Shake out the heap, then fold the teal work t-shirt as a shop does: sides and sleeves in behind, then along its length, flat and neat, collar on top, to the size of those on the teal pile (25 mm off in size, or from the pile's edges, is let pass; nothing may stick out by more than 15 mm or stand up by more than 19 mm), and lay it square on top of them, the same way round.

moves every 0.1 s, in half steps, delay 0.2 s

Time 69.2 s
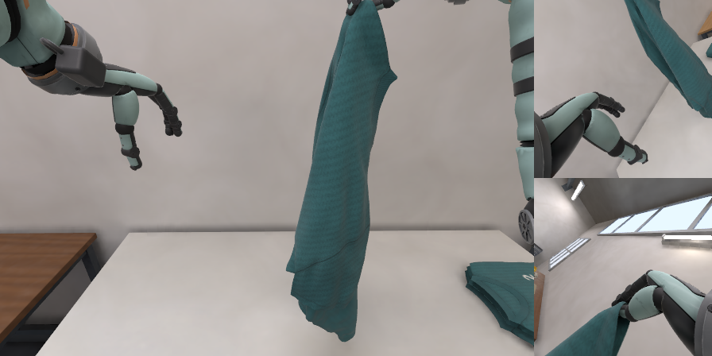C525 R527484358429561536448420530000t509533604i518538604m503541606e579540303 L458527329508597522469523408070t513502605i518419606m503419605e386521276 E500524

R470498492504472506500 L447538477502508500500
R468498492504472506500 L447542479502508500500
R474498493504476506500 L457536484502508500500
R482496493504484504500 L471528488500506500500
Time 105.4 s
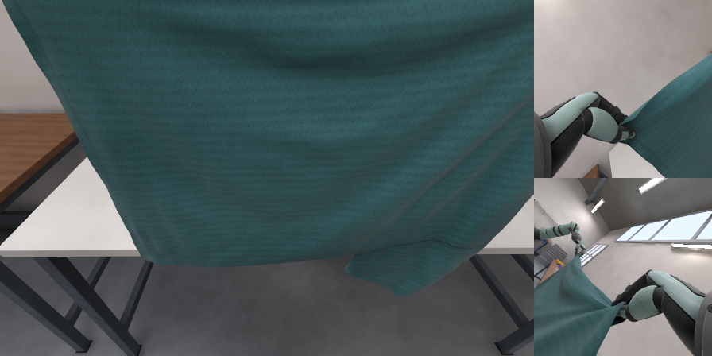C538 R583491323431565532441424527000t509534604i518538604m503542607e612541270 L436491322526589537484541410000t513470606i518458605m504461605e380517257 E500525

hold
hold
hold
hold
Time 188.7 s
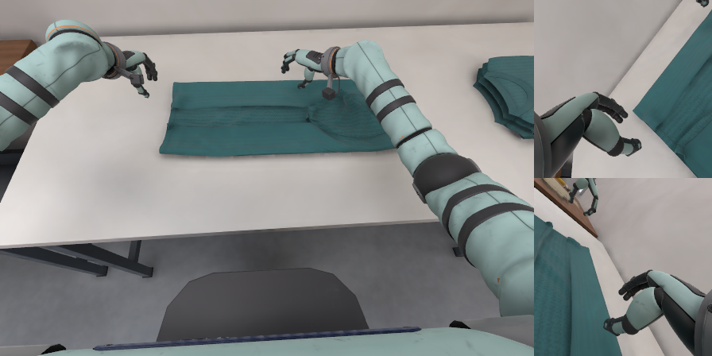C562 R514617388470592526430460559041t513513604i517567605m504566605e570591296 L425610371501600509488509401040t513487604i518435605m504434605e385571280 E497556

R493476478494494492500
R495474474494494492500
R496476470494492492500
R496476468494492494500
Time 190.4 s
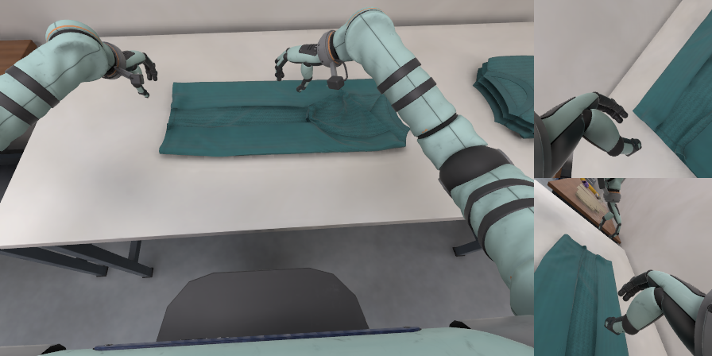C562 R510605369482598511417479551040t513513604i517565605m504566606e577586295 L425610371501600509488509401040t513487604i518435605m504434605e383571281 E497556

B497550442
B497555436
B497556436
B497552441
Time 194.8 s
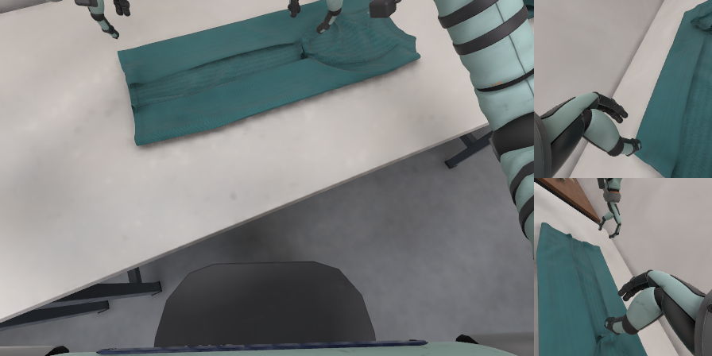C565 R521576352483598513422479558040t513513604i517565605m504566606e591573286 L437581361502600508480509402040t513487604i518435605m504434605e382556280 E502553

E542472
hold
hold
hold
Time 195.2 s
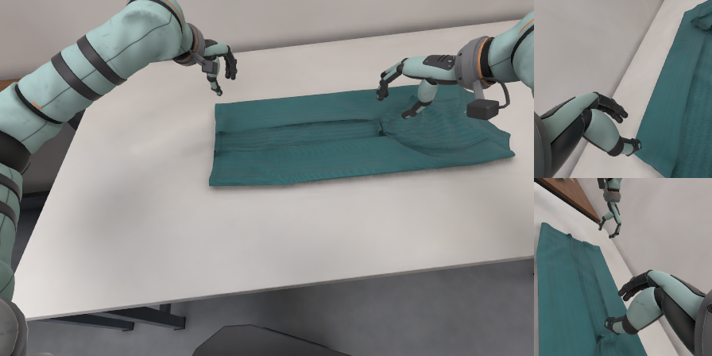C555 R550579339487598516438479576040t513513604i517565605m504566606e602576258 L471584369504600508456509410040t513487604i518435605m504434605e398559304 E517543

hold
hold
hold
R476498494500494498500 L498498500500504500500
R451498490498488498500 L494498499500510500500
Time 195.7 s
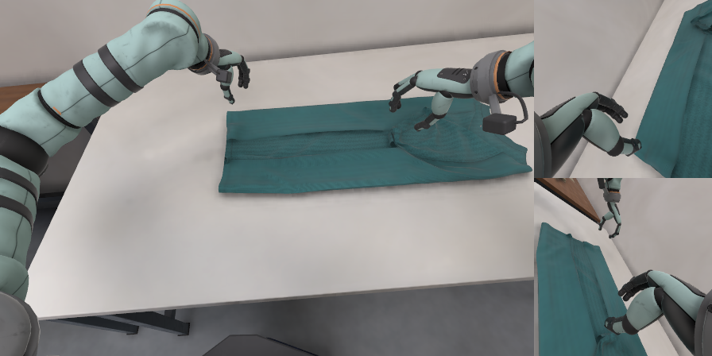C554 R553579337487598517440479577040t513513604i517565605m504566606e602576256 L474584369504600508454509411040t513487604i518435605m504434605e400559306 E518542

R425498489498484498500 L490498501498516502500
R407500488498480496500 L488500503498522502500
R401502488498476496500 L488502503500522502500
R403504488498476496500e441500540 L488502503500522502500
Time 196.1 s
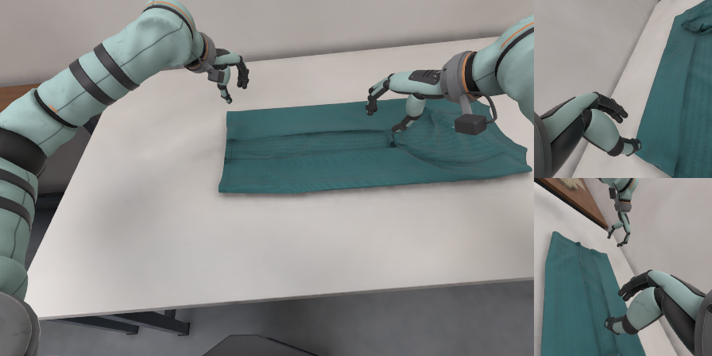C554 R538580336488598514431482570040t513513604i517565605m504566606e596575262 L472584370504600506444507417040t513487604i518435605m504434605e399560305 E518542

R407506488498476496500e437502538 L488504503498522502500
R411508488498476496500e438498532 L488506503498522502500
R413508486498476496500e438494528 L490506503498522502500
R415510487498476496500e436494524 L490508501498522502500
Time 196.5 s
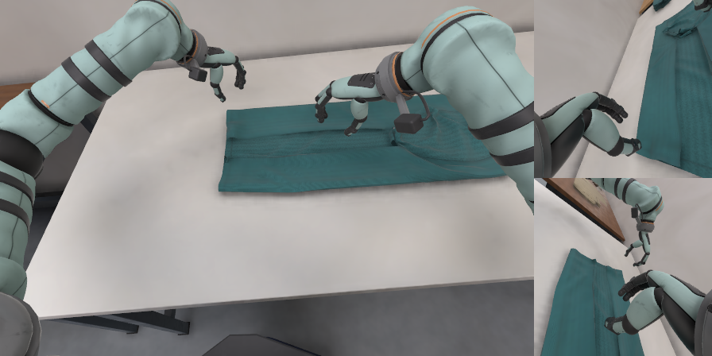C554 R519581335489599510420486558040t513513604i517565605m504566606e587574268 L470585371503600505432506427040t513487604i518435605m504434605e398560304 E518542

R419514487498476496500e434494522 L490510501498522502500
R423514487498476496500e433494518 L490512501498522502500
R425516489498478496500e437488516 L492514501498522502500
R425518489498478496500e443474518 L492514501500522502500
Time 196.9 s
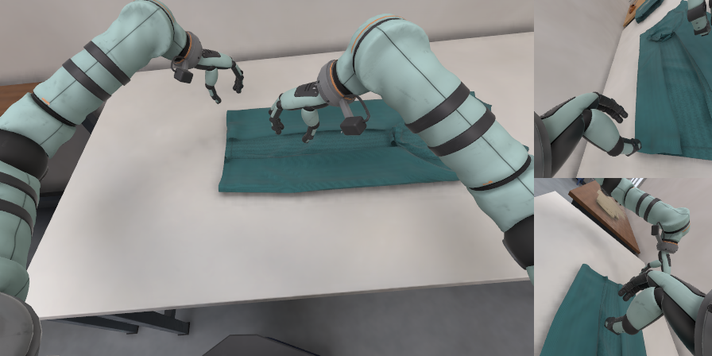C554 R500584334492599506410490542040t513513604i517565605m504566606e573572275 L467588372503600502421503439040t513487604i518435605m504434605e399561305 E518542

R429518489498476496500 L492514501500522502500
R431520490498476496500 L492516501498522502500
R433522488498480496500 L492518503498522502500
R435526488498482496500 L490520503500522502500
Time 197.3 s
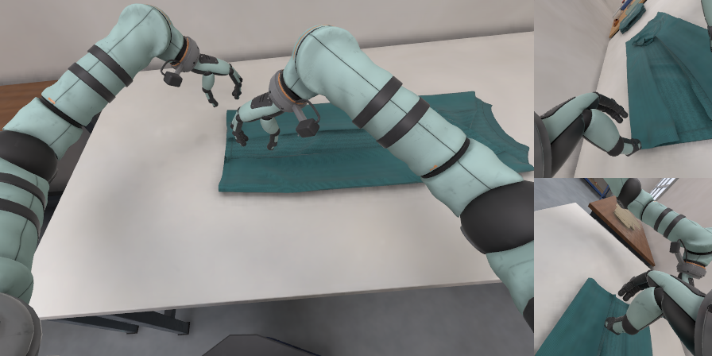C554 R481590333495600501403495523040t513513604i517565605m504566606e556567280 L465593373501600501410502456040t513487604i518435605m504434605e402564305 E518542

R439540490500486496500e436482498 L492532501500522502500
R442552490502492496500e448478497 L492542499500520502500
R458550493502498496500e456484495 L494538500500516502500
R474536494502498498500e466490494 L496528500500512502500
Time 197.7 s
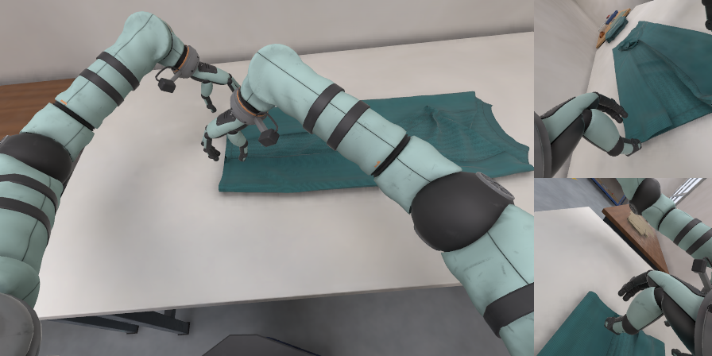C554 R468597332498600500401499513040t513513604i517565605m504566606e545565280 L463599374501600500405501470040t513487604i518435605m504434605e405566306 E518542

R488518495 L500514498
hold
hold
R502496496
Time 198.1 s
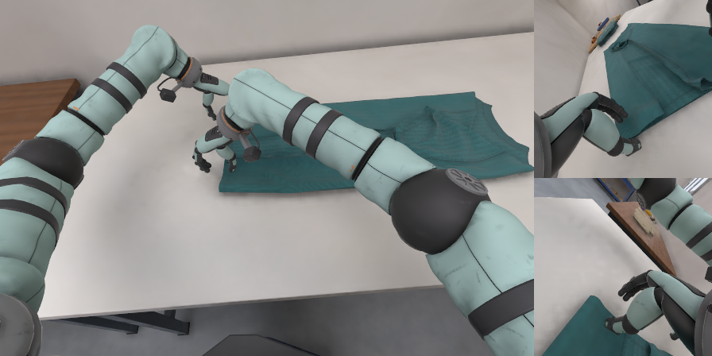C554 R463605332500600500401500511040t513513604i517565605m504566606e538562280 L462605374500600500403500477040t513487604i518435605m504434605e407569307 E518542

hold
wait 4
R502498494 L500498496
R502500496 L500502496
R502504496e496494502 L502504498
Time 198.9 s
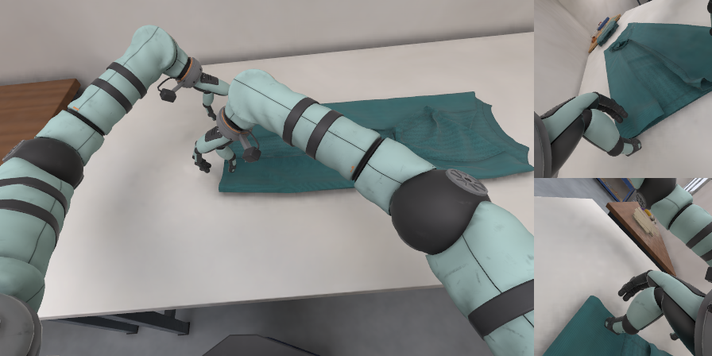C554 R463605332500600500401500511040t513513604i517565605m504566606e538563280 L462605374500600500403500477040t513487604i518435605m504434605e407569307 E518542

R502504496e498490502 L502504498
R504504496e496494502 L500504496
R504504496e496496500 L500504496502500500500
R502504496e494498500 L500504496
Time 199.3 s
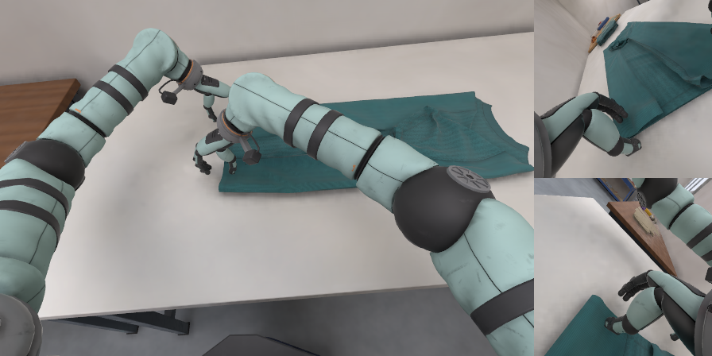C554 R463607332500600500401500511040t513513604i517565605m504566606e538562280 L462607374500600500403500477040t513487604i518435605m504434605e407570306 E518542

R502504498500502500500e494498500 L500504496
R502504496e496496502 L502504498
R502504496e494496500 L502502498
R502504496e492498499 L502502496
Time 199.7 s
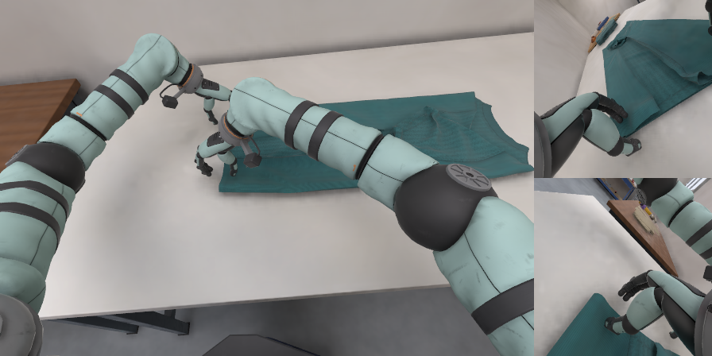C554 R463609332500600500401500512040t513513604i517565605m504566606e539561281 L462609374500600500403500477040t513487604i518435605m504434605e407571306 E518542

R502504496e492498499 L500504496
R502504496e494498500 L500506496
R502504496e494498500 L500504498
R502504496e492498499 L500504498
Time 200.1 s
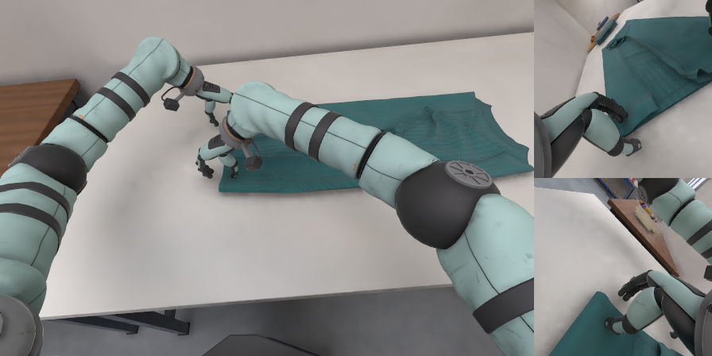C554 R463610332500600500401500512040t513513604i517565605m504566606e539560281 L462610374500600500403500477040t513487604i518435605m504434605e407572306 E518542

R502504496e492498499 L500504496
R502504496e492500499 L500504496
R504504496500500500500e494500500 L500504496
R502504496 L500504498
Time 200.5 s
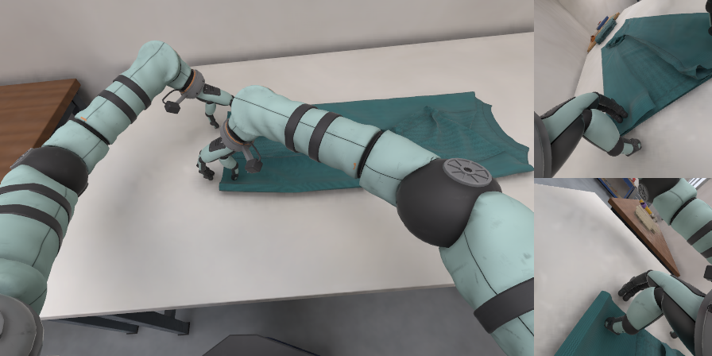C554 R463612332500600500401500512040t513513604i517565605m504566606e539559281 L462612374500600500403500477040t513487604i518435605m504434605e407573306 E518542

Rt500500501 L500504498500500500500
R502498498 L500498498
Rt501500501
hold
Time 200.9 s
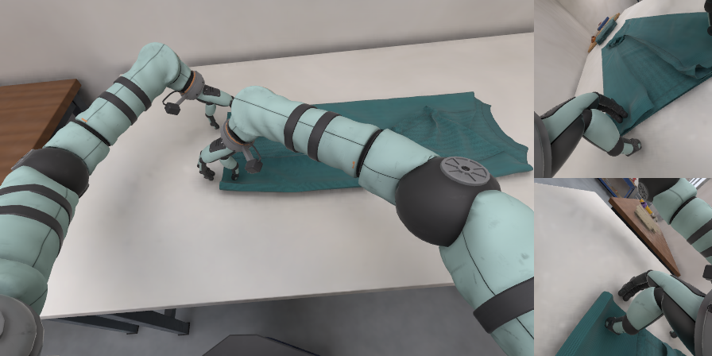C554 R463612332500600500401500512039t512513604i517565605m504566606e538558281 L462612375501600501403501477040t513487604i518434605m503434605e407573306 E518542

hold
Rt500499500 Li500500501
Lm500500501
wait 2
L502500498
R502502496 L502502498
Rt501500500m500499500 Li500502499m500501500
Rt500503500i500498500m500498500 Lt500498500i500504499
Rt501511498i500493499m500496498 Lt500492499i500507499m500503499
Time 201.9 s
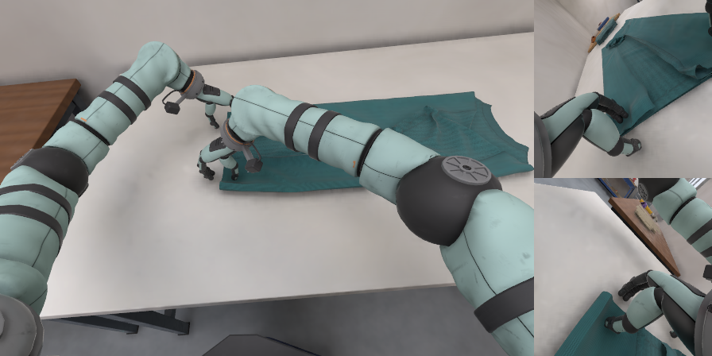C554 R463612332500600500401500512039t512513605i517565605m504566606e538559281 L462612375501600501403501477040t513487604i518435606m504435606e407573306 E518542

Rt500504500i500497500m500498500 Lt500497500i500502500m500501500
Rt501512498i500493499m500496499 Lt500491499i500506499m500504499
R502502496t500499500i500500501m500500501 Lt500500501i500501500m500502500
R504502496t501508499i500495499m500497499 L502502498t500495499i500504499
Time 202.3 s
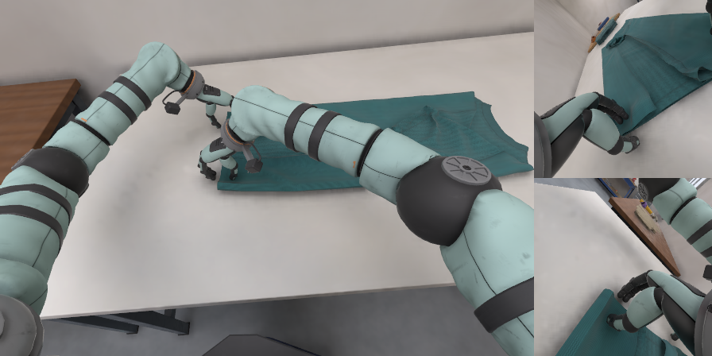C554 R463612332500600500401500512030t513518604i517560605m504562605e538559281 L462612375501600501403501477032t513482604i518439605m504437605e407573306 E518542

R506502496t500499501i500499500m500498500 L506500500t501488498i500509499m500504500
R506502498t501503500i500496499 L506500500t500499500i500502501m500503501
R508502499t501510498i500493499m500496500 L506500498t500500501i500502501m500503501
R508502497t500501501i500498501 L506502498t500501501m500499501
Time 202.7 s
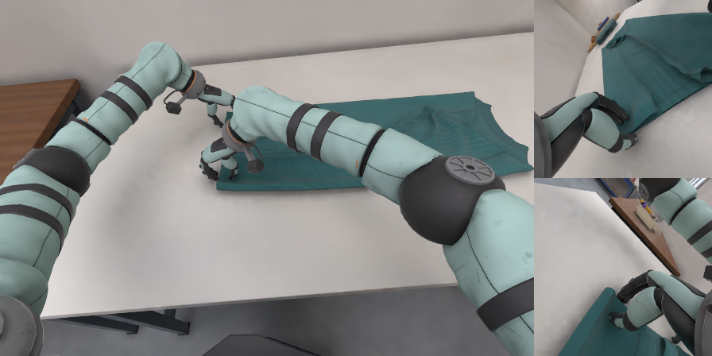C554 R464612332500600500401500512023t513522604i517557605m504560605e539559281 L462612375501600501403501477018t513473603i518444605m504442604e408573306 E518542

R508502497t500500501i500498501m500496500 L508502501t501487497i500507498m500503499
R506502496t500500502i500499501m500496501 Lt502475491i499514495m500507498
R508502497t500501501i500496500m500496500 L506502498t503473488i499516494m500509497
R508504497t500501501m500495500 L506500498t502481491i499514495
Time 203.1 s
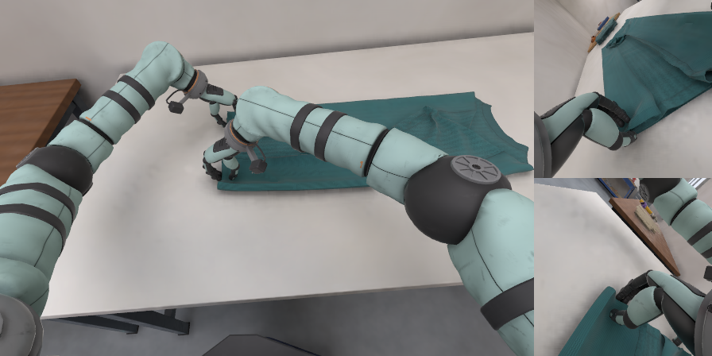C554 R465612332500600500401500512015t513527604i517554605m504556605e541559282 L464612375501600501403501477006t513466602i518450603m504446604e409573307 E518542

R508504497t500502501i500495500m500494500 L506500500m500505499
R510504499t500502501i500496500 L508500501t503483492m500504499
R510504499t501502501i500495500m499495500 L508500501t503482491i500514494m500504499
R508504499t500502501i500494500m499494500 L508500501t503481491i500515494m500505499
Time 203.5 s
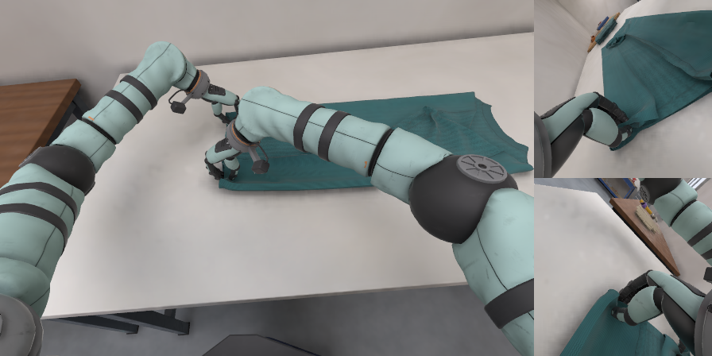C554 R466612332500600500401500512006t512532604i517550606m504550606e543559282 L465612375500600501403500477000t513463601i516451603m504451603e410573307 E518542

R508504499t500502501i500493500m500494500 L506500500
R508504497t500503501i500492499m500493499 L506502500i501516494
R508504497t500505500i500491498m500492499 L506502500t504480490m501505498
Rt501501499i500495498m500493498 Li501517493
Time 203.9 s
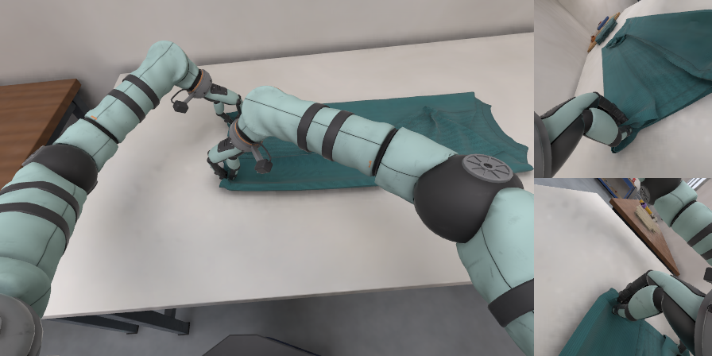C554 R467612332500600500401500512000t512534605i518546607m503547607e544559282 L466612376500600501403501477000t512463602i516451604m503452603e411573308 E518542

Rt502514495i499488496m501492496 L504500498m500505498
R504504498t503525489i497481492m502489494 Lm500505498
R504502498t505533483i497476488m502486492 L502502498t503479489
Ri496477488 Li501517493
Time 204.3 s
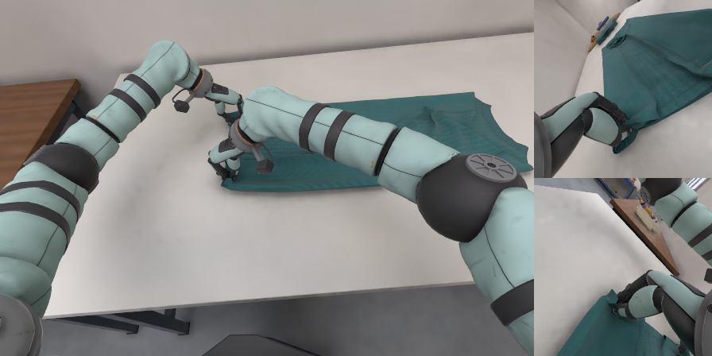C554 R468612331500600500401500512000t512534605i519544606m503545607e545559282 L466612376500600501403501477000t512463602i515451604m503453603e411573308 E518542

hold
hold
Rm503490494 Li503518493m500505498
hold
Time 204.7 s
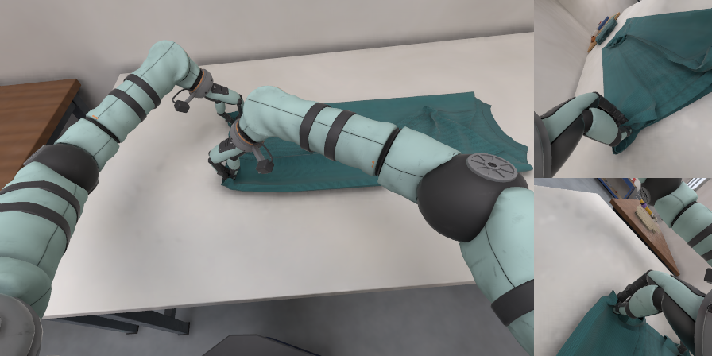C554 R468612331500600500401500512000t512536605i519545606m501541605e545559282 L466612376500600501403501477000t512464602i514451604m503454603e411573308 E518542

hold
Lt505477489
Li503518492
hold
R504500498 L502500498t504477488i502519492m501506497
R506494498 L504494498
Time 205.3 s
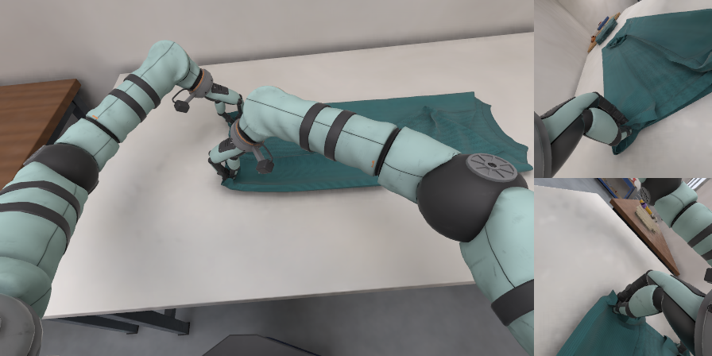C554 R468612331500600500401500512000t512536605i519545606m503542606e545559282 L466612376500600501403501477000t513464603i516451605m503454603e411573308 E518542

R506488498 L506488498
R508480499 L508480497t503476487
R510474497 L508474497
R510472497 L508472497i499520491
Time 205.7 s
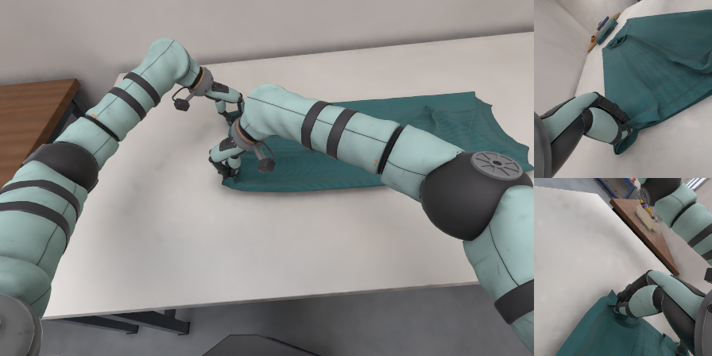C554 R469610331500600500401500512000t512536605i519545606m503540605e546558282 L467611375500600500403500477000t514464603i517452605m503456603e411572307 E518542

R508476497 L508474497
R506482496 L506480498498500500500
R504488498 L504488498
hold
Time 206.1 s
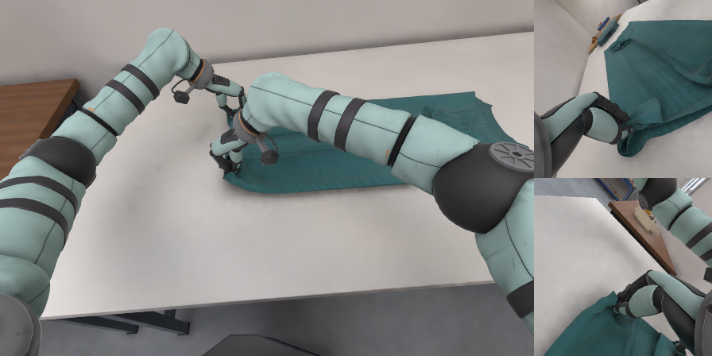C554 R470606331500600500401500512000t512536605i519545606m503540605e548555283 L468606375500600500403500477000t514464603i518452605m503456603e411570309 E518542

R502496498500498500500 Lm500504498
hold
R502498496500500500500
hold
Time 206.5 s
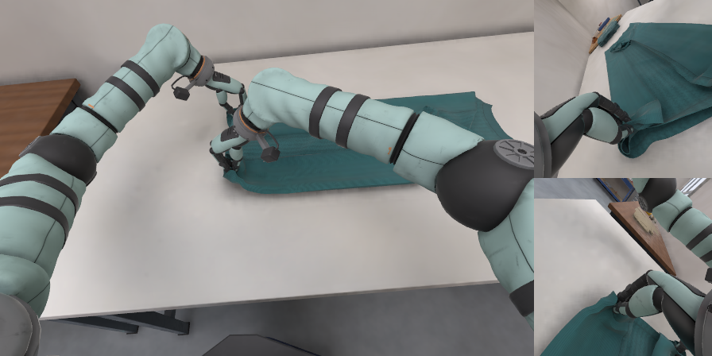C554 R470605331500600500401500511000t512536605i519545606m503540605e548555283 L469605375500600500403500477000t514464603i519452605m503457602e412570309 E518542

hold
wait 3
R504488496 L506490498
R510480497 L510480499
R516472497 L514470497
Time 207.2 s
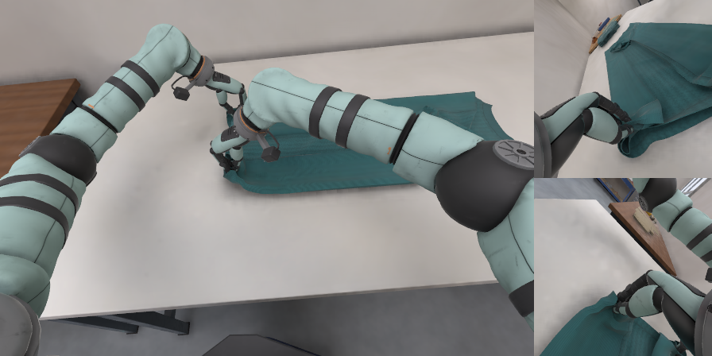C554 R471604331500600500401500511000t512536605i519545606m503540605e549555283 L469605375500600500403500477000t514464603i519452605m503457602e412569309 E518542

R518466495 L518464497
R520462497 L522462499
R522464497 L522464499
R524466498 L524466500502502502500
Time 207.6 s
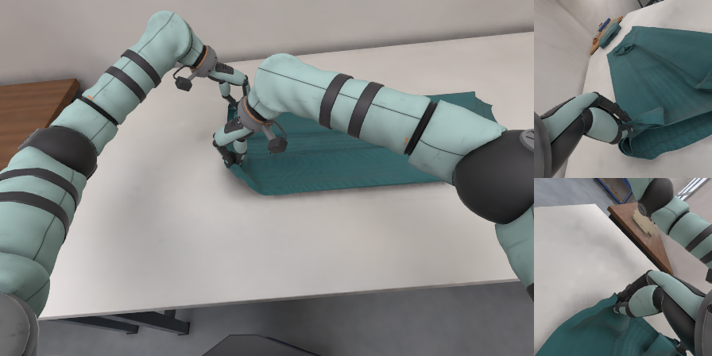C554 R474598331500600500401500511000t512536605i519545606m503540605e553551283 L473598376500600500403500477000t514464603i519452605m503457602e414566310 E518542

R524466498 L524466498
R524468498 L526466498500500500500
R526468498 L526468498
R528468498e520482499 L528470500
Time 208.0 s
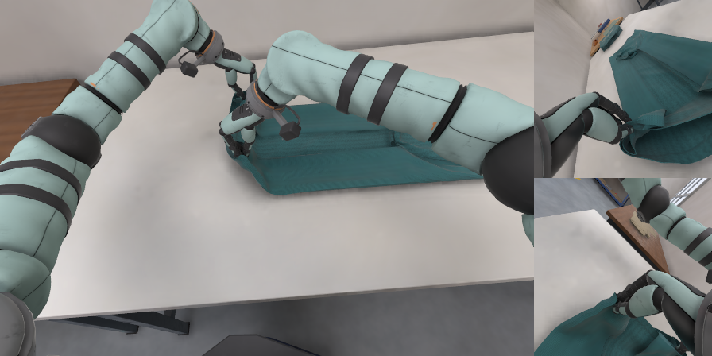C554 R478592331500600500401500511000t512536605i519545606m503540605e557549283 L477592376499600500403499477000t514464603i519452605m503457602e416564312 E518542

R530470500e520482499 L530470500
R532472500 L530472498
R532474500 L530472498
R526478500 L526476500
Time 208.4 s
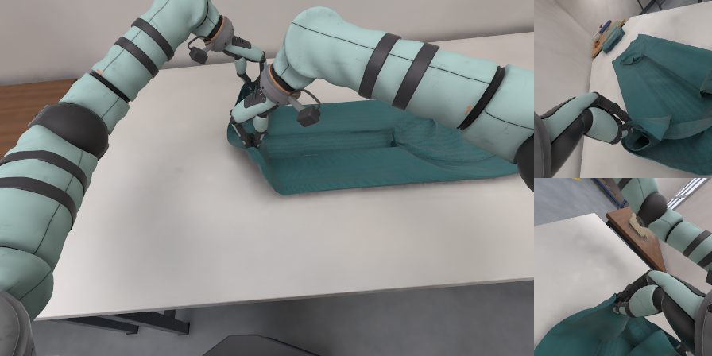C554 R485585331500600500401500511000t512536605i519544606m503540605e564544283 L484585376500600500403500477000t514463603i519452605m503457602e421560315 E518542

R518484497 L518484499
R510490497 L510490497
hold
hold
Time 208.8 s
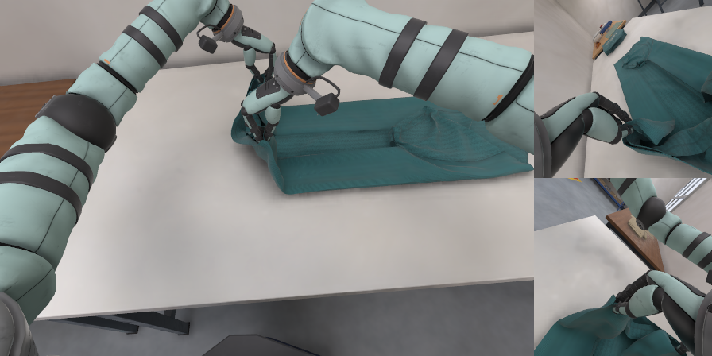C554 R489582331500600500401500511000t512536605i519544606m503540605e567543282 L488582376500600500403499477000t514463603i519452605m503457602e424558316 E518542

hold
hold
hold
hold
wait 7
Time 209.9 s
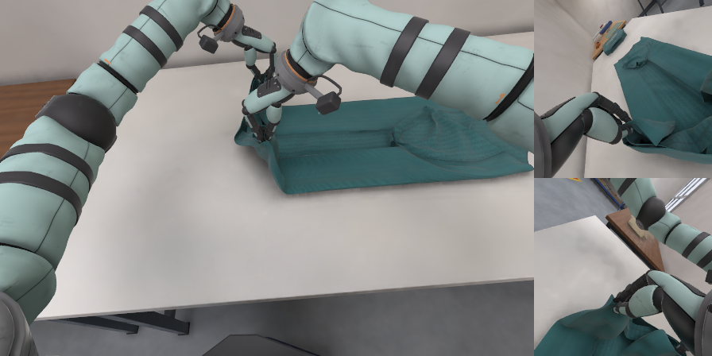C554 R489582331500600500401500511000t512536605i519544606m503540605e567542282 L488582376500600500403500477000t514463603i519452605m503457602e424558316 E518542

hold
hold
hold
hold
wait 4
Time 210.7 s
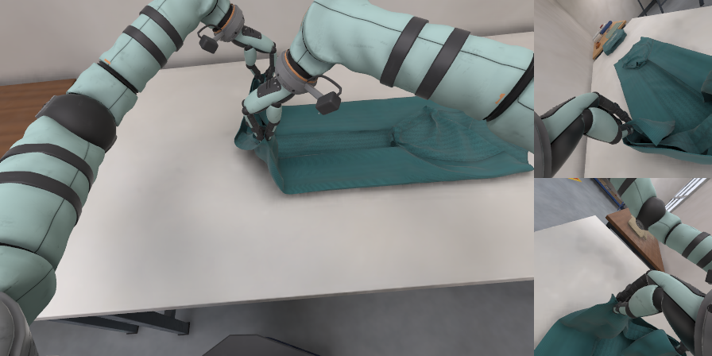C554 R489582331500600500401500511000t511536605i519544606m503540605e567542282 L488582376500600500403500477000t514463603i519452605m503457602e424558316 E518542

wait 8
R494502494 L494498498
R487506491 L484504499
R477510488 L476510500
R471516488 L470512502
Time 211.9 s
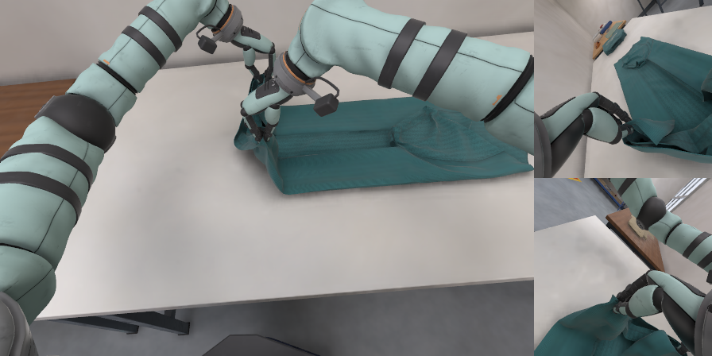C554 R488583331500600500401500511000t511536605i519544606m503540605e566543282 L486583376500600500403500477000t514463603i519452605m503457602e423558315 E518542

R471518488 L468516502
R473518488 L470518500
R475520490 L472518500
R475522490502502502500 L472518498
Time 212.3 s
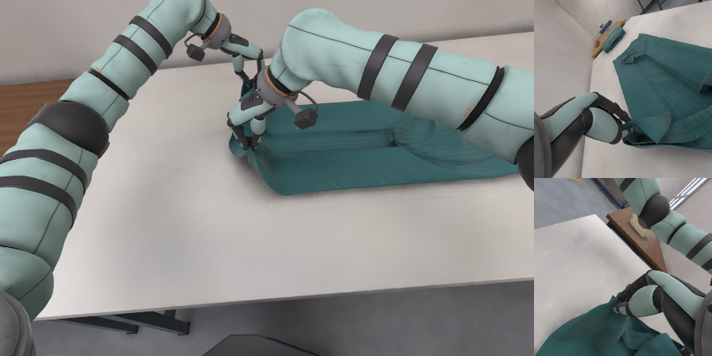C554 R481587329500600500401500511000t511536605i519544606m503540605e561545283 L479587377500600500403500477000t514463603i519452605m503457602e420560314 E518542

R474522492t505531484 L472520496502498500500
R474522494 L474522496
R476524494500500500500 L474524496500500500500
R476526494 L476526494
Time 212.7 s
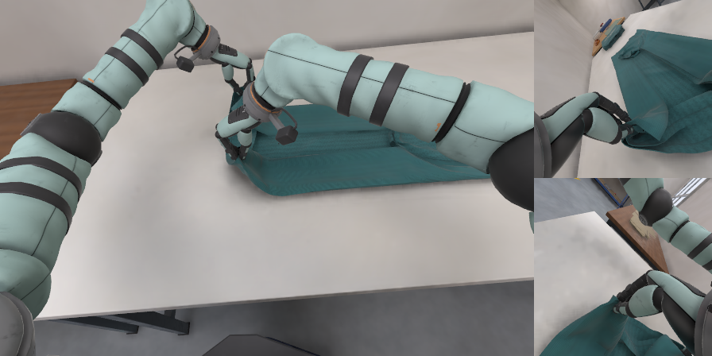C554 R475593328500600500401500512000t511536605i519544606m503540605e556548283 L473593378500600501403500476000t514463603i519452605m503457602e416563312 E518542

R478528495 L478528495
R480528497 L480528495
R484528497 L484528493
R488530497 L489528491
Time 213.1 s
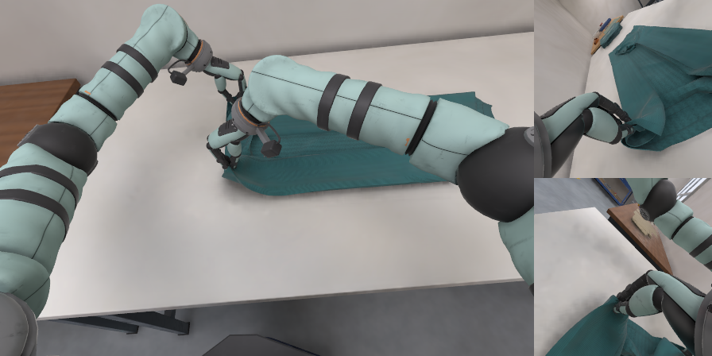C554 R470600328500600500401500512000t511537605i519544606m503540605e551553283 L468600378500600500403500477000t514463603i519452605m503457602e413567310 E518542

R492530503 L493530488
R494530508 L495530486
R496524506 L499524488
R500516504 L501516490
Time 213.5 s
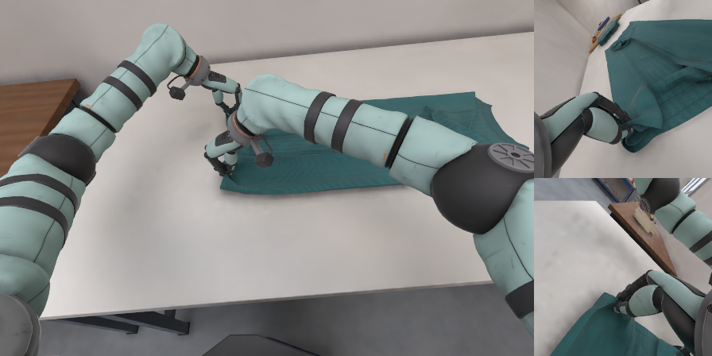C554 R467607330500600500401500512000t511537605i519544606m503541605e546557282 L466607376500600500403500477000t514463603i519452605m503457602e411571308 E518542

R500506500 L500506494
R502500498
hold
L502496496
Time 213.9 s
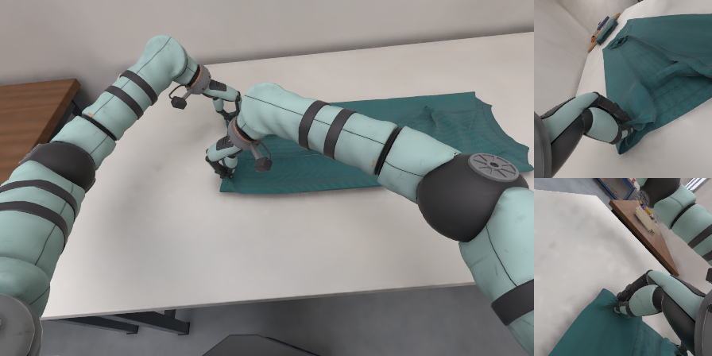C554 R467610331500600500401500512000t511537605i519544606m503541605e545559282 L465610375500600500403500477000t514463603i519452605m503457602e410572307 E518542

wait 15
Rt505529485i497478489m501492495 Lt502477488i498519491m501503499
Rt504517492i498488495m501499498 Lt501487494i498511495m501498501
Rt502497498i499504499m501510500 Lt499504500i499499499m500490502
Rt502486500i499511500m501515501 Lt499514502i501492500m500486503
Rt502484500i499515500m501515501 Lt499516502i501491500m500487502
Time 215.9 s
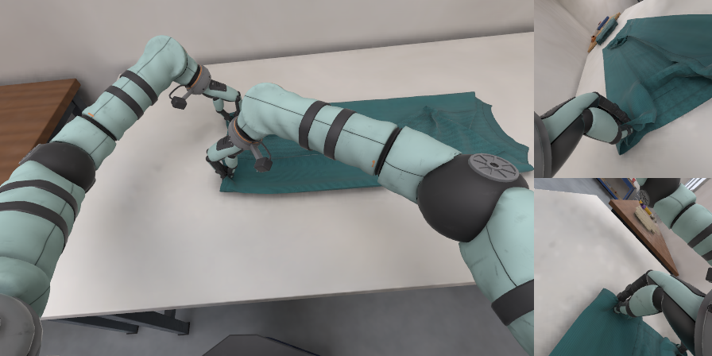C554 R467610331500600500401500512000t511537605i518544606m502541605e545559282 L466610375500600500403500477000t513464603i517451605m504456603e410572307 E518542

Rt502485500i500513499m501511500 Lt500514501m500493501
Rt501493500i500505499m501504500 Lt500506500i500497500m500498500
Rt500498500 Lt500501500
Rm500499500
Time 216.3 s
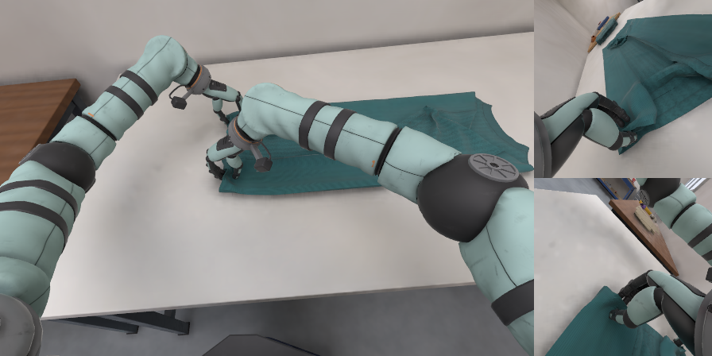C554 R467610331500600500401500512021t513523604i517557606m503556605e545559282 L466610375500600500403500477022t512477605i518443605m504443605e410572307 E518542

Rt500501500i500501500 Li500501500
Rt500506499i500499500
Rt501511498i500496499m500497499
Rt501516496i500491498m500495498
Rt501513496
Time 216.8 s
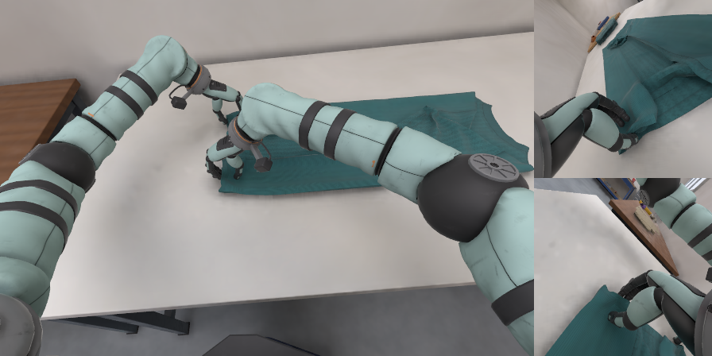C554 R467610331500600500401500512021t513524604i518557605m504557605e545559282 L466610375500600500403500477023t513478605i518443605m503443605e410572307 E518542

R500494496 L500494498t500504500i500496500m500496500
R496490496t500497501i500502501m500502501 L496490496
R492484496t499486504i500508502m500506502 L492486496
R492476496t499482504i500510502m500508502e486482501 L490480495
